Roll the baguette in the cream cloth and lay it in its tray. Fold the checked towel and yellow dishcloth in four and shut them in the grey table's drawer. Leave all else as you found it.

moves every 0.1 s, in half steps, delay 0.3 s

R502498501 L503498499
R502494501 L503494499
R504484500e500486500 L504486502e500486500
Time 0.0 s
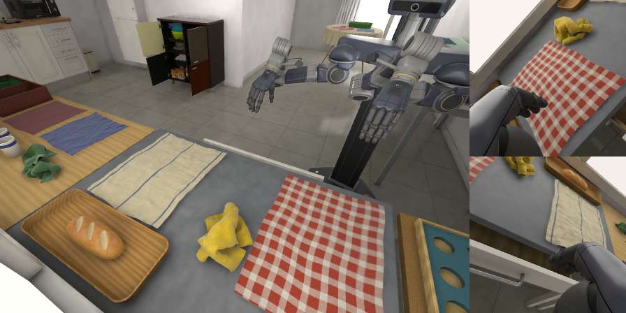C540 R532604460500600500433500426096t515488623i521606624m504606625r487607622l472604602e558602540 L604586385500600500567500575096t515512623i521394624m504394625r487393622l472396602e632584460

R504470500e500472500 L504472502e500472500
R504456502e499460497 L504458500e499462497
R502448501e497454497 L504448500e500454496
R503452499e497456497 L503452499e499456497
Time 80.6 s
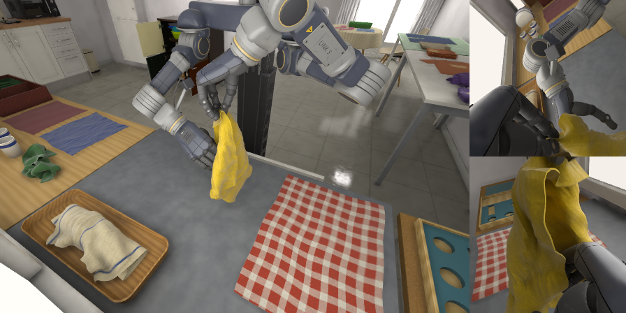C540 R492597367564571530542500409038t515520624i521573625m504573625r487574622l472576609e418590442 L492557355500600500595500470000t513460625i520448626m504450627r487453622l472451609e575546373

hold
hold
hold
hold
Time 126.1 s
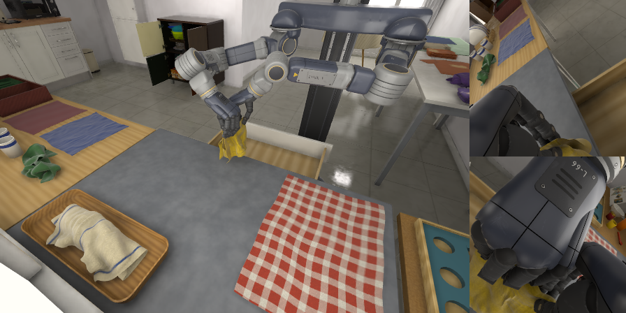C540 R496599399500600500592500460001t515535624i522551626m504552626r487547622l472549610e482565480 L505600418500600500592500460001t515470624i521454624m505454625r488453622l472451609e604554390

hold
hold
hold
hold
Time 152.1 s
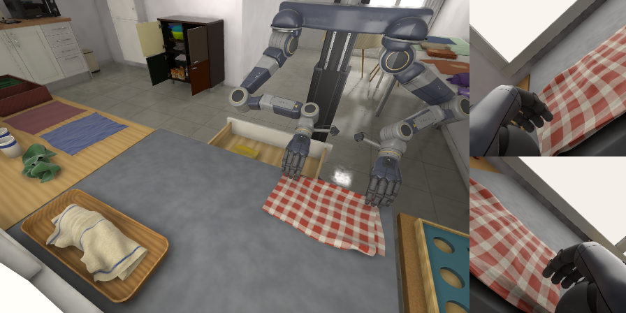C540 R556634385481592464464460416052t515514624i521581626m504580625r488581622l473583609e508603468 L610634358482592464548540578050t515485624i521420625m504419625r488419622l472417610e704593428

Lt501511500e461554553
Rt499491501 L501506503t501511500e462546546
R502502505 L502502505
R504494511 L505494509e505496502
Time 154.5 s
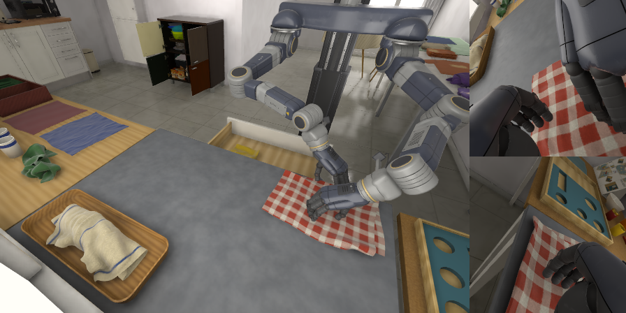C540 R580632370500600497579498439053t515513625i521581626m504580625r488581622l473583609e507574446 L566632339498600500594502467052t515487624i521420625m504419625r488419622l472417610e650572380

R498512504 L501510503
Rt499501499 L502510501m500500501
R499512502t500502499
Rm501501500 Lt501498500
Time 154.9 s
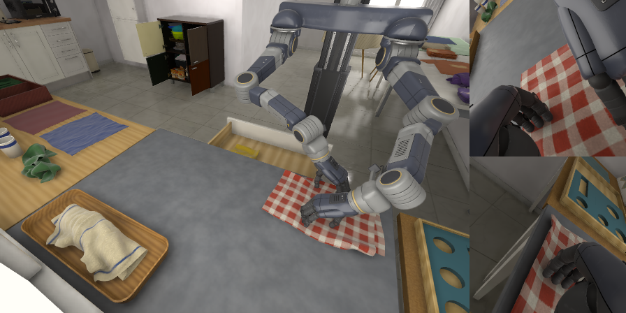C540 R581637369500600500585500448053t515512625i521580626m504580625r488581622l473583609e512578443 L565637339499600500592501460053t514488624i521420625m504420625r488419622l472417610e638573381

Ri500499500m501500501r500499500 Li500501500m500500501r500501500l500499500
Rt500506500i500495500m500496500r500495500l500496500 Lt500494500i500505500m500505500r500505500l500503500
hold
Ri500495500m500495500r500495500 Li500505500r500505500
Ri500495500m500496500r500495500l500496500 Lt500495500i500505500m500504500r500505500l500503500
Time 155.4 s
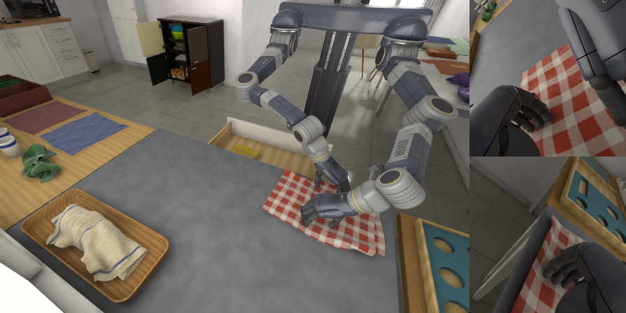C540 R581637369500600499585499448052t515512624i521580625m504579625r488581622l473583609e513579443 L565637339499600500592501460052t515488624i521420625m504420625r488419622l472417610e638574381

Rt500504500i500495500m500496500r500495500 Li500505500m500504500r500505500l500503500
Rt500505500i500495500m500496500r500495500l500496500 Lt500495500i500505500m500504500r500506500l500503500
Ri500495500m500496500r500495500l500496500 Li500505500m500504500r500506500l500503500
Ri500495500m500496500r500495500l500496500 Lt500495500i500505500m500504501r500506500l500503500
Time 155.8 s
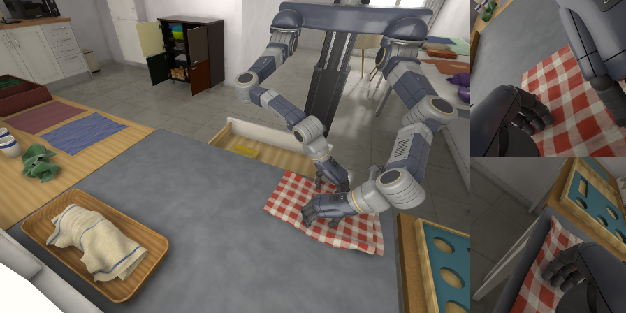C540 R581637369500600499585499448045t515515624i521576625m504575625r488575622l473578609e513579443 L565637339499600500592501461045t515485624i521425625m504425625r488425622l472420610e638574381

Rt500505500i500495500m500496500r500495500l500496500 Lt500495500i500505500m500504501r500506500l500504500
Ri500495500m500496500r500495500l500496500 Lt500494500i500505500m500504500r500506500
Rt501505500i500495500m500496500r500495500l500495500 Lt500494500i500505500m500505500r500506500l500504500
Rt501505500i500495500m500496500r500495500l500495500 Lt500494500i500505500m500505500r500506500l500504500
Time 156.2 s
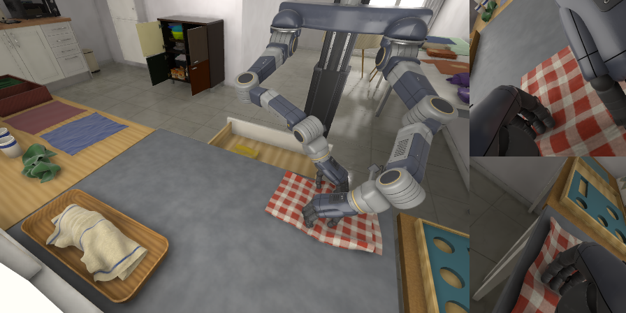C540 R581637369500600499585499448038t514518624i521571625m504570625r488568622l473573609e513579443 L564637339499600500592501461038t515483624i521430625m504430625r488433622l472424610e637573381

Rt501505500i500495500m500496500r500495500l500495500 Lt500494500i500505500m500504500r500506500l500504500
Rt500505500i500495500m500496500r500495500l500495500 Lt500493500i500505500m500505500r500506500l500505500
Rt500505500i500495500m500496500r500495500l500495500 Lt500493500i500506500m500504500r500506500l500505500
Rt500506500i500495500m500496500r500495500l500495500 Lt500493500i500506500m500504501r500506499l500506500
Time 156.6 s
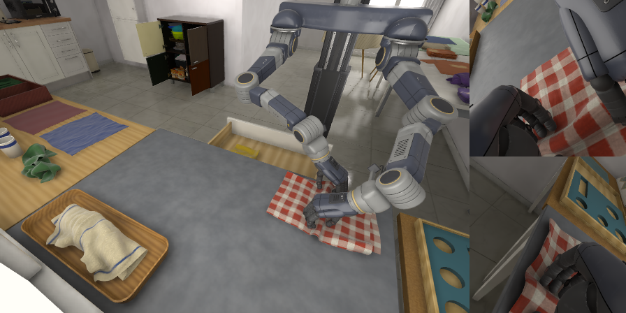C540 R581637369500600499585499448030t515521624i521566625m504566625r488562622l473567609e513579443 L564637339499600500592501461028t515479625i521436626m504436625r488440622l472429610e638573381

Rt500506500i500495500m500496500r500495500l500494500 Lt500493500i500506500m500505501r500506499l500506500
Rt500506500i501494500m500495500r500494500l500494500 Lt500492499i500506499m500505500r500506500l500506500
Rt501507500i501494500m500495500r500494500l500494500 Lt500492499i500507499m500506499r500504500l500506500
Rt501507500i500494500m500495500r500494500l500494500 Lt500496499i500506499m500506499l500506500
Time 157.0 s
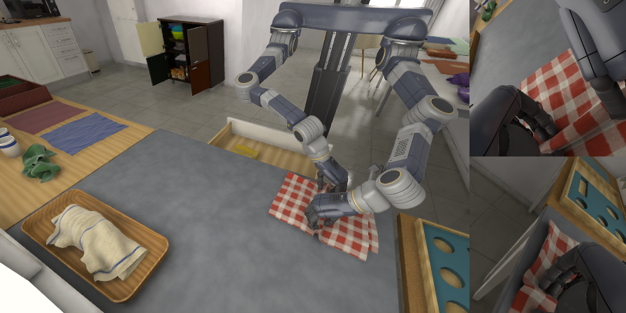C540 R581637369500600499585500448022t515524624i521561626m504561625r488556622l473561609e513579443 L565637339500600500592500461017t515474625i521442626m504441625r488447622l472435610e638573381

Rt500503500i500494500m500495500l500494500 Li500506499m500505500l500506500
Ri500493499m500494500l500495500 Li500502499m500505500l500506499
Ri500493498m500494500r500498499 Lm500505500l501506499
Rm500494499 L504512500t501489498i499505498m500501499l501505500
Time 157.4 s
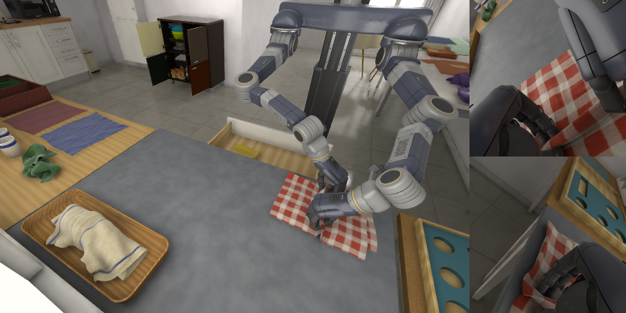C540 R581637369500600499585500448014t515527625i521555626m504556626r487550622l473554610e513579443 L565637339500600500592500461009t515471625i521446626m504447625r488453622l472442610e638573381

Rt501509498m500499499 Lt501481495i499509497m500502498
Rt501517496i499493498m501498498 Lt502474492i499512496m501504497
Rt502524493i499490496m501497498 Li499513495
Rt503524492i499489495
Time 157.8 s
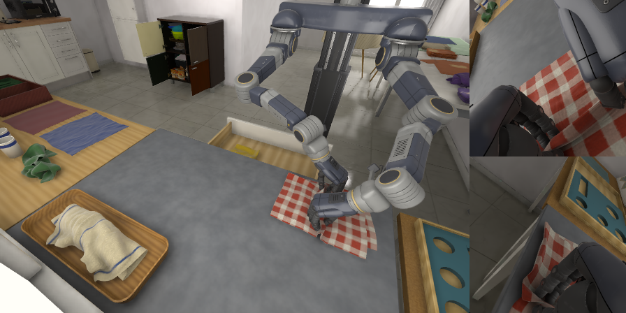C540 R581637369500600499585500448007t515528625i521549625m504550626r487548622l473549610e513579443 L564637339499600500592501460008t515472625i521448625m504451626r488453622l472450609e637573381

Rt503524492i499489495m500495497
Lt503480493i498513495
Lm500505498
Rm501495498
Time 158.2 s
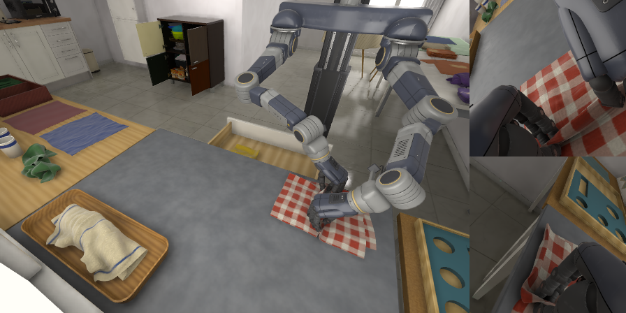C540 R581637369500600499585500448003t514531625i522547624m504550625r487548622l473549610e513579443 L564637339499600500592501461002t514466624i522448626m505450625r488453622l473451610e637574381

hold
Li498514495m500506498
Lt503479493
R499512506 Lm500506497
hold
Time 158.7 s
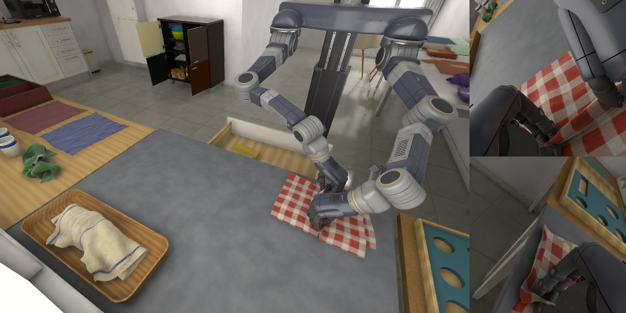C540 R581637369500600499585500448002t515532624i524547625m504549625r487548622l473549610e513579443 L564637339499600500592501461001t514466624i522448626m504450625r488453622l473451610e637574381

Lt503477492i498513494m501506497
hold
hold
hold
hold
